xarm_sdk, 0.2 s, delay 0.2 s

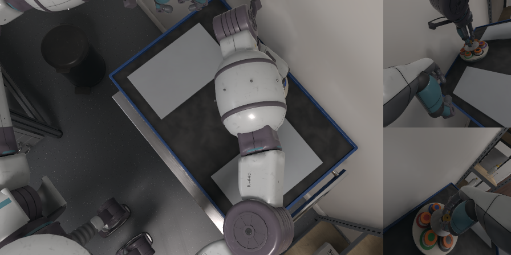R 839 78 105, 0 -1 -100, 27 -96 1, 19, tips 22 38 153, 34 78 155, 9 77 154. L 773 376 155, 0 0 -100, -82 58 0, 25, tips 24 -27 133, 25 -90 135, 9 -54 93. Base. Camera 486 -25 1042, 10 13 -99, 77 -63 0
right.set_servo_cartesian([839.4, 77.7, 105.5, 179.5, 0.0, 15.9])
right.set_gripper_position(132)
right.move_thumb(22.4, 38.3, 153.2)
right.move_index(34.1, 77.6, 154.9)
right.move_middle(8.7, 76.8, 154.1)
left.set_servo_cartesian([772.7, 375.9, 154.6, -180.0, 0.3, -125.2])
left.set_gripper_position(179)
left.move_thumb(24.3, -26.5, 133.3)
left.move_index(25.0, -90.2, 135.0)
left.move_middle(8.6, -53.8, 92.7)
base.move(0.0, 0.0, 0.0)

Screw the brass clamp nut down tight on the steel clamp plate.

right.set_servo_cartesian([837.6, 76.9, 105.2, 179.7, 0.3, 51.6])
right.set_gripper_position(212)
right.move_thumb(21.4, 33.2, 153.0)
right.move_index(33.2, 83.5, 154.5)
right.move_middle(8.9, 83.1, 154.1)
left.set_servo_cartesian([772.5, 376.0, 154.7, -180.0, 0.4, -125.2])
left.set_gripper_position(178)
left.move_thumb(24.1, -26.0, 133.3)
left.move_index(25.7, -90.0, 134.9)
left.move_middle(8.6, -54.1, 92.2)
base.move(0.0, 0.2, 0.0)
